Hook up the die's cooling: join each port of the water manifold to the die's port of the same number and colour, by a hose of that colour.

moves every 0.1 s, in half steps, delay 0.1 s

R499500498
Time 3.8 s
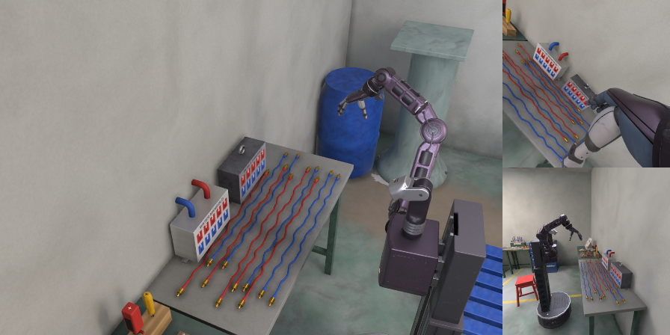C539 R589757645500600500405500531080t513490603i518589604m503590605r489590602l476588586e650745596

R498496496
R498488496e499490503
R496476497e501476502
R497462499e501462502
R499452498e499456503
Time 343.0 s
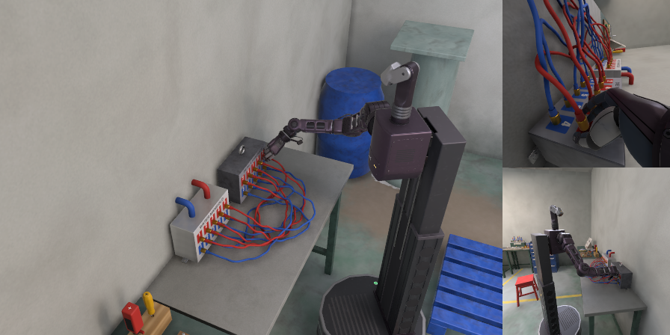C539 R508853707441576526461501408027t512519604i520559605m502559607r492534556l482533550e603806698

R507502495501500499500
hold
Rm501500500
Rm502499500
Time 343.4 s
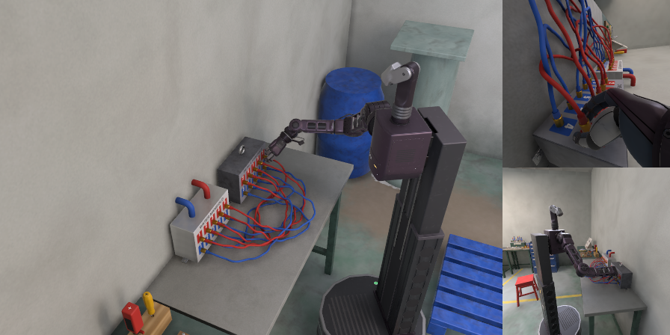C539 R509853707441576526461502408027t512520604i520559605m504559605r492534556l482533550e604806698

hold
R500498497
R500498494500496500500m501499500
R501496493500494500500
hold
Rm499500500
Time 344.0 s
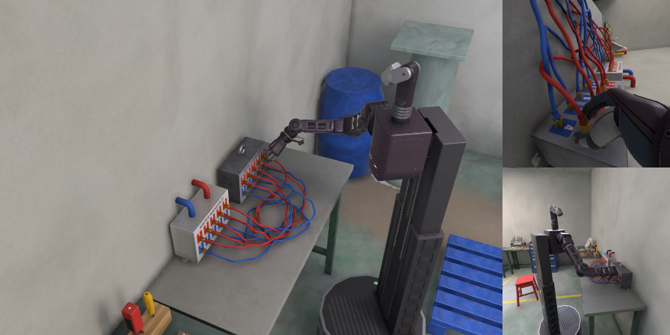C539 R509853707441577525463501407027t512520604i520559605m506559605r492534556l482533550e604806698

hold
hold
Rt500505500i500496500m500495500
hold
Ri500496500m500495500
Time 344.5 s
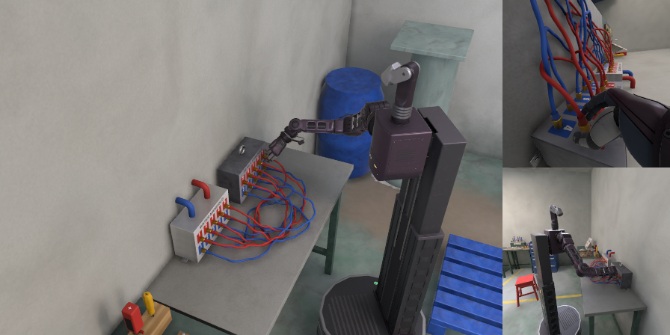C539 R509853706441576525463501407025t513521604i520558605m505557605r492534556l482533550e604806698

Rt500504500i500496500m500500499
Ri500496500m500501499
Rt500504500i500496500
Rt500504500i500501500
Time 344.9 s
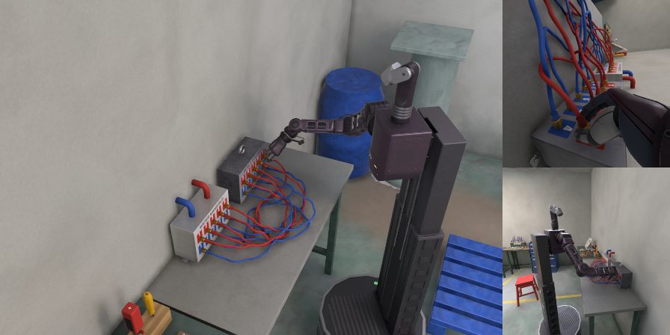C539 R509853706441576525463502407016t513526604i520553605m506556605r492534556l482533550e604806698

Rt500500499i500499500
Rt501513495i499492497m499493498r500500499l500500499
Rt503526488i498484494m499487495r500500497l500500498
Rt505534482i497481492m499483492l501500498
Rr500500497l501500498
Rl501500498
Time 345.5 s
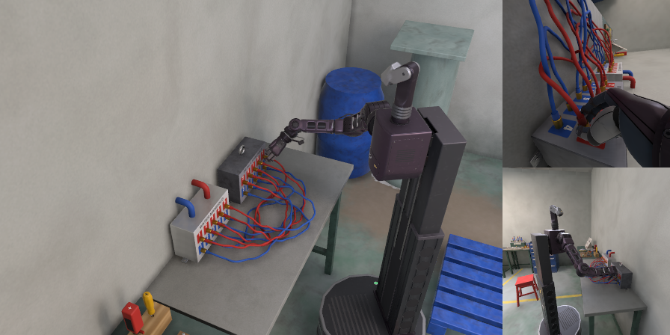C539 R509853707441576525463502407010t513530604i522551605m505554604r492534553l482533548e603806698

Rr500500498l500500498
Rr500500498l500500498
hold
Ri494483492r500500498l500500498
R500498497500502500500
R493498499500508500500
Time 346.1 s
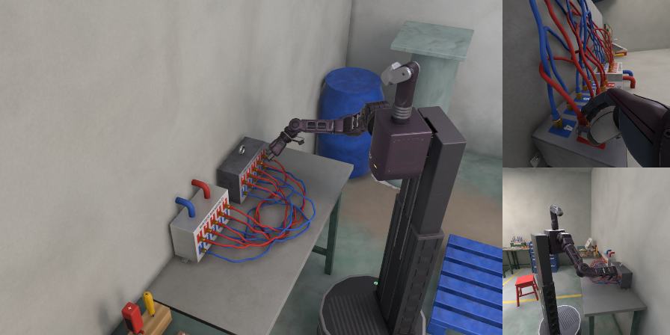C539 R509853706441576525463502407010t512530604i520551605m505554604r492534549l482533545e604806698

R486496501500516500500i498481492r500501499l500501499
R482496505
R476498511
R475498515
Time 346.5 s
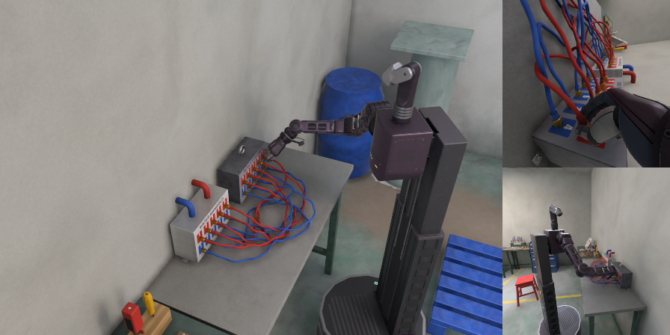C539 R508853706443577528457501410010t514530604i522551605m505554604r492534548l482534544e604806698

R471498517i495483492r499501499l500501499
R467498521
R464498524
hold
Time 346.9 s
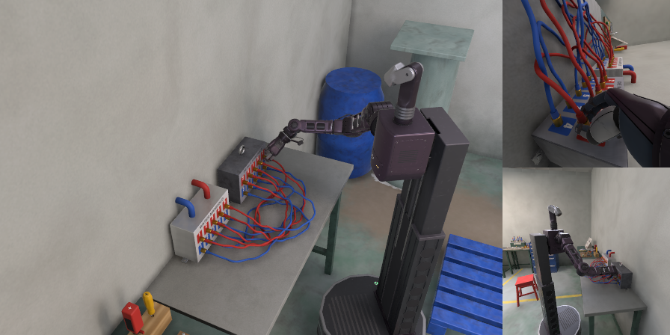C539 R507853707443577528458501409010t515531603i522552605m505556603r491535547l482535543e601806698

R468498520502506504500
hold
hold
hold
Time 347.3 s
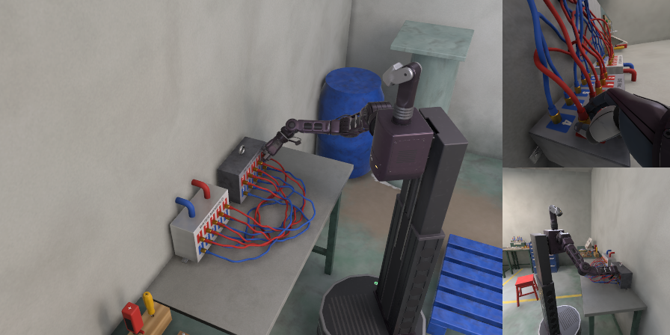C539 R505854708443577528458501409008t518532603i520550605m506555601r491535547l482535543e598806697

R491500510503502500500t499516493i498491497m499492499
R495508509501500499500t500499500i501500500m500499500
R496508507501500499500t500498500i500502500m500501500
Rt500496500i500504500m500503500
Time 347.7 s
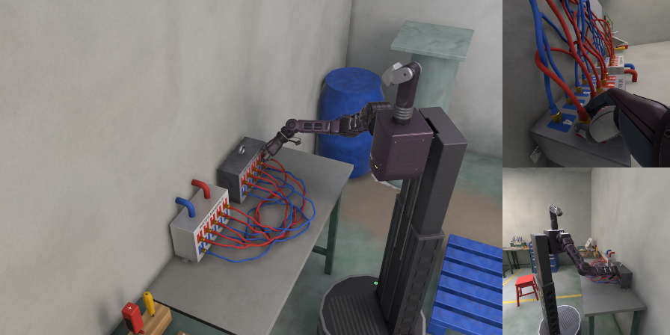C539 R505854708443577528459502409010t518531603i521551605m506556601r491535547l482535543e598806697

Rt500495500i500505500m500503501
R497502503
R501500499t500498500m500502502
R508496494501502501500
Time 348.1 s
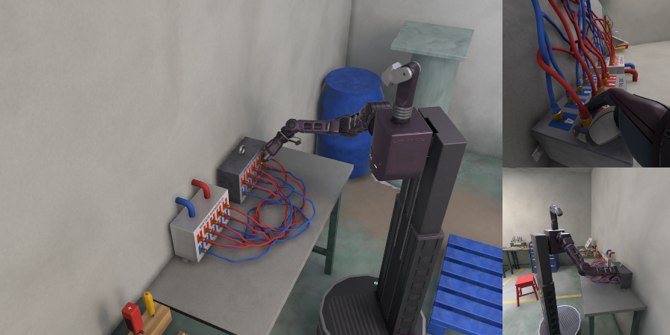C539 R505854709443577528458502409019t518527603i521556605m506559601r491535547l482535543e599806697

R512494490500502503500
R514492488
R511494491t499496500i500501500r500500501l500500501
Rt497495501m499498501r500499503l500499503
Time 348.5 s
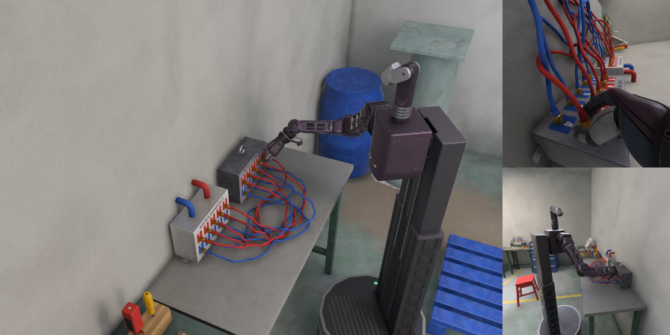C539 R507853707442577529457502410020t518526603i521557605m506561603r491535547l482535543e602807698

Ri499501500m499496501
Rt497497501i499501500m499498502r500498503l501498503
R500500497r500500504l501499503
Rr500500504l501499502
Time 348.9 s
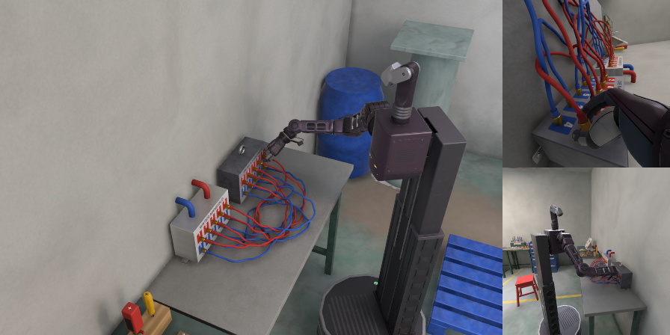C539 R508853707442577528457502410025t514521604i520558605m505559605r491533551l482533546e603806698

Rm500499500
R501500499l500500501
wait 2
R501498496500494500500
R503496494500490500500
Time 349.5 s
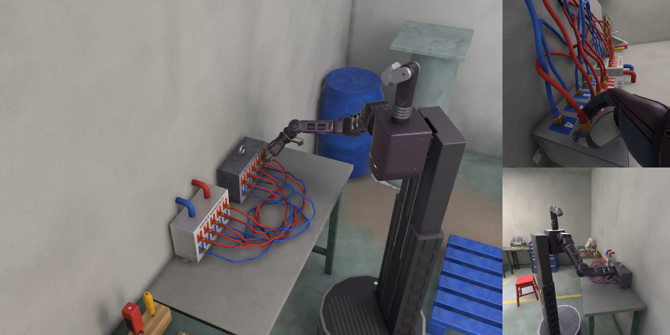C539 R508854707442577528457502410025t514520604i520558605m505559605r491534554l482533549e603807698

hold
R501498499500496500500t499500500l500500501
Rm500501500r500500501
Rt499499500
